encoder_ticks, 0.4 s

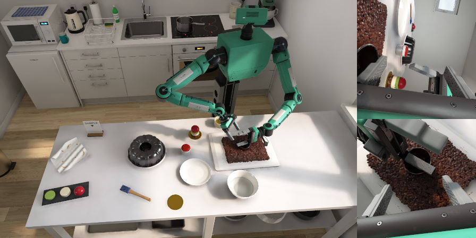R joints 47 69 -75 131 45 -45 28, 469 -216 116, 45 43 -78, 68 -74 -1, 92. L joints 38 12 -67 82 122 -28 5, 524 -209 116, 4 -100 -7, -1 -7 100, 105. Torso joints 795. Base. Camera 1437 -870 1443, -66 18 -73, 29 96 -2
2584,2837,1191,3541,2562,1537,2368,92,2483,2181,1284,2985,3440,1731,2105,105,795,0,0,2048

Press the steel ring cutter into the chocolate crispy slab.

2584,2835,1190,3537,2565,1538,2365,92,2469,2176,1291,2958,3468,1715,2061,108,795,0,0,2048
